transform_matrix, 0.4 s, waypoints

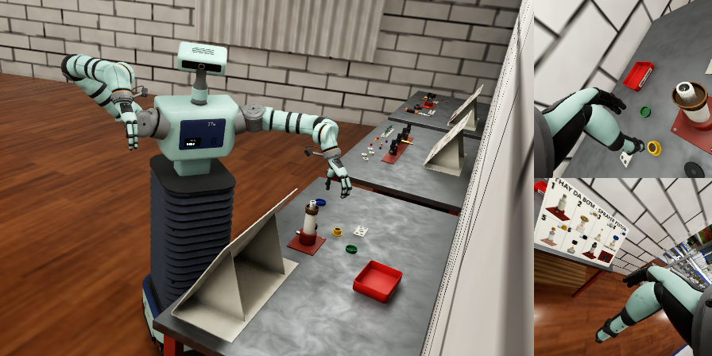R 420 -337 352, 0 0 -100, 100 0 0, 81, tips 13 -10 103, 18 89 104, 3 90 105. L 605 326 188, 0 0 -100, -96 -26 0, 59, tips 12 -3 105, 18 -75 106, 4 -75 106. Base. Camera 1769 -572 850, -81 43 -40, 43 90 10
right matrix: 0.000 1.000 -0.003 0.420 1.000 0.000 0.001 -0.337 0.001 -0.003 -1.000 0.352; gripper: 0.081; thumb: 0.013 -0.010 0.103; index: 0.018 0.089 0.104; middle: 0.003 0.090 0.105
left matrix: 0.263 -0.965 0.002 0.605 -0.965 -0.263 0.002 0.326 -0.001 -0.002 -1.000 0.188; gripper: 0.059; thumb: 0.012 -0.003 0.105; index: 0.018 -0.075 0.106; middle: 0.004 -0.075 0.106
base: 0.000 0.000 0.000

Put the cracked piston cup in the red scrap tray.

right matrix: 0.000 1.000 -0.003 0.420 1.000 0.000 0.003 -0.337 0.003 -0.003 -1.000 0.352
left matrix: 0.092 -0.996 0.000 0.617 -0.996 -0.092 0.003 0.252 -0.003 0.000 -1.000 0.222; thumb: 0.012 -0.004 0.105; middle: 0.004 -0.076 0.106
